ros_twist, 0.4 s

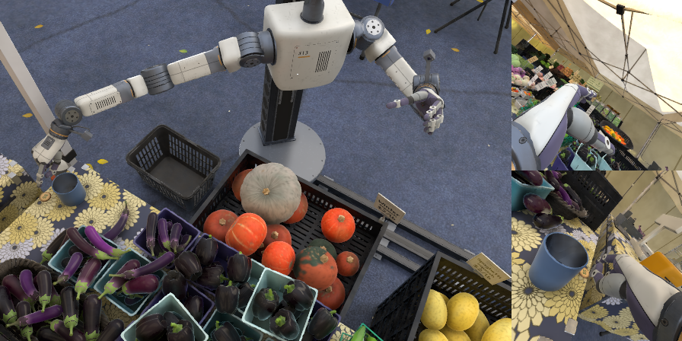R 272 -957 794, 16 -22 -96, 65 -71 27, 0, tips 33 78 94, 29 110 122, 6 40 64, -9 38 59, -22 37 54. L 596 58 1227, 29 -95 10, -85 -30 -44, 96, tips 15 12 123, 21 -106 124, 4 -106 125, -13 -107 122, -28 -104 102. Base. Camera 1160 -525 2006, -52 17 -84, 25 97 5

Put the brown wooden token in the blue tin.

right_twist: {linear: {x: 0.001, y: 0.000, z: -0.109}, angular: {x: -0.05, y: 0.01, z: 0.06}}
right_gripper: {position: 0.000}
right_thumb: {thumb_x: 0.000, thumb_y: 0.000, thumb_z: 0.000}
right_index: {index_x: 0.000, index_y: 0.000, index_z: 0.000}
right_middle: {middle_x: 0.000, middle_y: 0.000, middle_z: 0.000}
right_ring: {ring_x: 0.000, ring_y: 0.000, ring_z: 0.000}
right_little: {little_x: 0.000, little_y: 0.000, little_z: 0.000}
left_twist: {linear: {x: 0.000, y: 0.000, z: 0.000}, angular: {x: 0.00, y: 0.00, z: 0.00}}
left_gripper: {position: 0.096}
left_thumb: {thumb_x: 0.000, thumb_y: 0.000, thumb_z: 0.000}
left_index: {index_x: 0.000, index_y: 0.000, index_z: 0.000}
left_middle: {middle_x: 0.000, middle_y: 0.000, middle_z: 0.000}
left_ring: {ring_x: 0.000, ring_y: 0.000, ring_z: 0.000}
left_little: {little_x: 0.000, little_y: 0.000, little_z: 0.000}
cmd_vel: {linear: {x: 0.000, y: 0.000}, angular: {z: 0.000}}
